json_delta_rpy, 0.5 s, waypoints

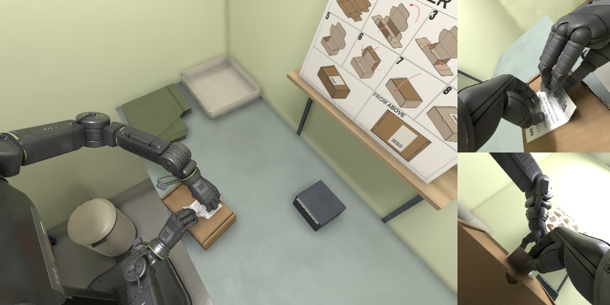R 413 -24 899, 81 18 -56, 53 20 83, 3, tips 12 32 105, 17 49 106, 3 48 106, -11 43 102, -23 44 92. L 471 -20 884, 1 -2 -100, -28 96 -2, 17, tips 13 -24 104, 18 -55 105, 3 -54 105, -11 -55 103, -23 -56 92. Base. Camera 376 -316 1650, 30 46 -84, 82 -57 -2

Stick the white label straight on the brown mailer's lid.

{"right": {"position": {"x": 0.9, "y": 0.3, "z": 1.4}, "grip": 0.44, "thumb": {"thumb_x": 0.3, "thumb_y": -21.4, "thumb_z": -3.6}, "index": {"index_x": 1.0, "index_y": 11.7, "index_z": -0.1}, "middle": {"middle_x": 0.0, "middle_y": 12.0, "middle_z": 0.0}, "ring": {"ring_x": 0.0, "ring_y": 17.3, "ring_z": 0.0}, "little": {"little_x": -0.1, "little_y": 17.3, "little_z": 0.1}}, "left": {"position": {"x": -0.2, "y": 0.1, "z": -4.5}, "rotation": {"roll": -0.2, "pitch": 0.0, "yaw": 0.0}, "thumb": {"thumb_x": -1.1, "thumb_y": 0.0, "thumb_z": 0.9}, "index": {"index_x": 0.0, "index_y": -0.1, "index_z": 0.0}, "middle": {"middle_x": 0.0, "middle_y": -0.1, "middle_z": 0.0}, "ring": {"ring_x": 0.0, "ring_y": 0.1, "ring_z": 0.0}, "little": {"little_x": -0.1, "little_y": 0.1, "little_z": 0.0}}, "base": {"forward": 0.1, "left": 0.0, "turn_left": 0.0}}
